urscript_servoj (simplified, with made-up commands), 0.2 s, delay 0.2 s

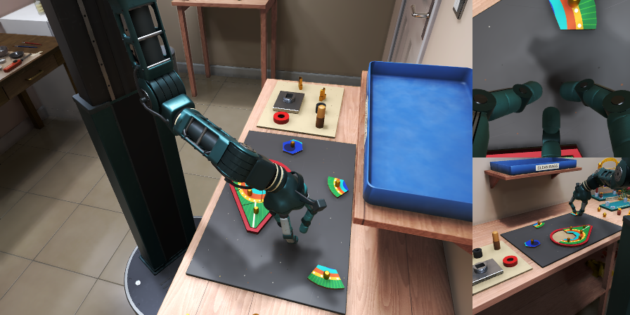R joints 2 3 83 47 -60 97, 482 65 68, 26 6 -96, -45 -88 -18, 21, tips 0 -19 152, 16 9 153, -16 9 152. Torso joints 836. Base. Camera 763 -339 723, -57 49 -66, 69 72 -6
servoj([0.0365, 0.0503, 1.4509, 0.8154, -1.0389, 1.6882])
rq_move(218)
set_thumb([0.000, -0.019, 0.152])
set_index([0.016, 0.009, 0.153])
set_middle([-0.016, 0.009, 0.152])
set_torso([0.836])
set_base([0.000, 0.000, 0.0000])

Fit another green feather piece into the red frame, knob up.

servoj([0.0036, 0.2449, 1.1760, 0.7299, -0.7037, 1.9782])
set_index([0.016, 0.010, 0.152])
